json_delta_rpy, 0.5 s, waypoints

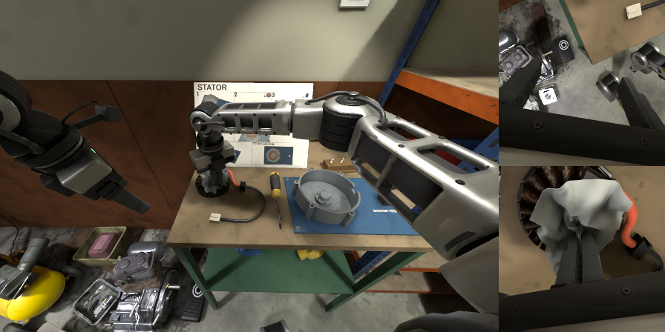R 505 -15 46, 0 0 -100, 32 -95 0, 4. L 393 157 161, 17 -22 -96, -79 -61 0, 90. Base. Head -14 40. Camera 122 -21 419, 74 -19 -65, -25 -97 0

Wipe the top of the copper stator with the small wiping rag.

{"right": {"position": {"x": 12.7, "y": 45.1, "z": -1.8}, "rotation": {"roll": 0.0, "pitch": 0.3, "yaw": 0.1}, "grip": 0.05}, "left": {"position": {"x": 0.3, "y": 0.1, "z": -0.1}}}
